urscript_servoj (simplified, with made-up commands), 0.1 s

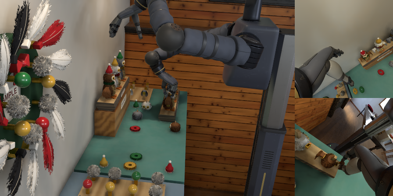R joints 66 35 -85 97 101 -101 -121, 389 -146 123, 2 5 -100, -100 -6 -2, 2, tips 17 35 124, 17 59 125, 6 45 62, -10 43 55, -22 42 50. L joints 103 37 -70 102 72 -98 60, 554 134 482, 0 0 -100, -100 0 0, 96, tips 15 12 123, 21 -106 124, 4 -106 125, -13 -107 122, -28 -104 102. Torso joints 785. Base. Camera 198 1539 775, 17 -91 -37, -98 -20 5
right: servoj([1.1463, 0.6091, -1.4774, 1.6889, 1.7646, -1.7555, -2.1182])
right: rq_move(249)
right: set_thumb([0.017, 0.035, 0.124])
right: set_index([0.017, 0.059, 0.125])
right: set_middle([0.006, 0.045, 0.062])
right: set_ring([-0.010, 0.043, 0.055])
right: set_little([-0.022, 0.042, 0.050])
left: servoj([1.7975, 0.6390, -1.2259, 1.7723, 1.2587, -1.7153, 1.0529])
left: rq_move(0)
left: set_thumb([0.015, 0.012, 0.123])
left: set_index([0.021, -0.106, 0.124])
left: set_middle([0.004, -0.106, 0.125])
left: set_ring([-0.013, -0.107, 0.122])
left: set_little([-0.028, -0.104, 0.102])
set_torso([0.785])
set_base([0.000, 0.000, 0.0000])

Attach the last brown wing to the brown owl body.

right: servoj([1.1350, 0.6123, -1.4793, 1.6827, 1.7545, -1.7450, -2.1328])
right: rq_move(255)
right: set_thumb([0.019, 0.048, 0.120])
right: set_index([0.018, 0.045, 0.120])
right: set_ring([-0.010, 0.043, 0.056])
right: set_little([-0.021, 0.041, 0.051])
set_base([0.000, 0.000, 0.0002])
